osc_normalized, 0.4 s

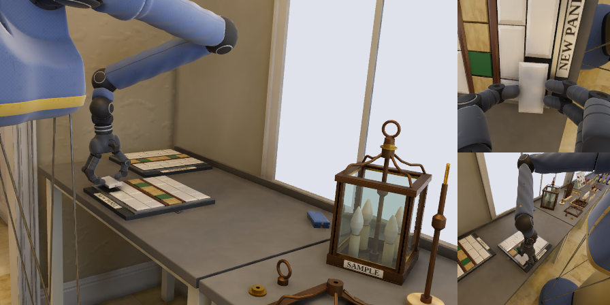R 467 61 45, 10 -3 -99, -95 30 -11, 42, tips 0 -36 160, 15 29 160, -15 28 160. Base. Camera -726 -1179 553, 83 52 -22, 54 -84 6

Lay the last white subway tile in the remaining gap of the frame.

[-0.016, -0.020, -0.018, -0.005, 0.002, -0.024, 0.65, 0.000, 0.000, 0.000, 0.000, 0.000, 0.000, 0.000, 0.000, 0.000, 0.000, 0.000, 0.000]
